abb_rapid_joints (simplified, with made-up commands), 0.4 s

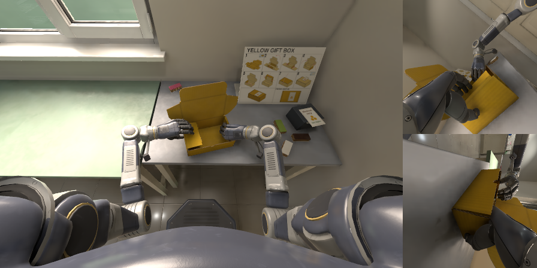R joints 51 9 -46 91 55 -70 -131, 506 -137 25, 75 10 -65, -20 98 -8, 6, tips 13 37 123, 21 58 124, 4 58 125, -13 57 121, -27 57 109. L joints 12 9 2 84 78 -88 -99, 452 71 71, 31 -60 -73, -5 76 -65, 49, tips 14 -14 124, 21 -79 126, 4 -76 126, -13 -74 122, -28 -75 109. Torso joints 578. Base. Head 0 58. Camera 97 2 645, 53 0 -85, 0 -100 0
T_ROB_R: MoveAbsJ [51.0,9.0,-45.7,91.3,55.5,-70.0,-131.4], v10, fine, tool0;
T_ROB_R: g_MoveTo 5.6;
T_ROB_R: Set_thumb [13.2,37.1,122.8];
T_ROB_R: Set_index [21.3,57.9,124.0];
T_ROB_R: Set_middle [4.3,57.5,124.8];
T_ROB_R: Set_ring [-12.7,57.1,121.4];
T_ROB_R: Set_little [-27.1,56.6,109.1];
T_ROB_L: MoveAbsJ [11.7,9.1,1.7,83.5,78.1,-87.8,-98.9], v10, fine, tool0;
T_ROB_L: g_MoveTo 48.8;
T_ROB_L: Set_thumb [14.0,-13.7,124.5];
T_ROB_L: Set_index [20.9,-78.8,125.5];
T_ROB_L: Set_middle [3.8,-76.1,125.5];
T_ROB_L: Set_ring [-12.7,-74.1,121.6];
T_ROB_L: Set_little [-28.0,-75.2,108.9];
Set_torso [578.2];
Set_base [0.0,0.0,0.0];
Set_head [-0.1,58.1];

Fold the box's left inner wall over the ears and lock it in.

T_ROB_R: MoveAbsJ [51.8,7.8,-45.2,89.1,58.0,-68.4,-137.4], v30, fine, tool0;
T_ROB_R: g_MoveTo 0.4;
T_ROB_R: Set_thumb [15.9,46.4,119.9];
T_ROB_R: Set_index [20.8,54.4,122.9];
T_ROB_R: Set_middle [4.7,54.9,123.7];
T_ROB_R: Set_ring [-12.6,56.3,121.2];
T_ROB_R: Set_little [-27.4,56.8,109.1];
T_ROB_L: MoveAbsJ [8.7,9.3,-2.2,92.4,59.9,-83.6,-86.5], v100, fine, tool0;
T_ROB_L: g_MoveTo 36.1;
T_ROB_L: Set_thumb [15.7,-21.8,123.4];
T_ROB_L: Set_index [21.1,-74.9,125.2];
T_ROB_L: Set_middle [3.8,-72.6,124.8];
T_ROB_L: Set_ring [-12.7,-71.3,121.6];
T_ROB_L: Set_little [-28.0,-73.3,108.9];
Set_torso [577.1];
Set_base [0.2,-0.1,0.0];
